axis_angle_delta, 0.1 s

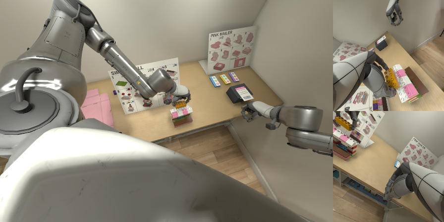R 532 -254 162, -1 0 -100, 78 63 0, 0, tips 19 46 122, 19 59 123, 7 47 73, -11 45 66. L 472 95 165, -1 0 -100, -67 74 1, 38, tips 13 -14 134, 17 -87 136, 7 -49 68, -11 -47 60. Base. Head 24 61. Camera 116 24 720, 44 20 -88, 41 -91 0

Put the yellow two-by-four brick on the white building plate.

right position: 0.0 0.0 0.0; thumb: 0.0 0.2 -0.1; index: 0.1 -0.1 0.0; ring: 0.0 0.0 0.1
left position: 0.7 -0.5 -2.0; rotation: -0.11 -0.57 -0.82 1.0; gripper: 2.2; thumb: 0.3 -3.1 -0.6; index: 0.2 2.9 -0.6; middle: 0.0 0.1 0.1; ring: 0.0 0.1 0.0
base: 0.0 0.0 0.0
head: -0.1 0.0
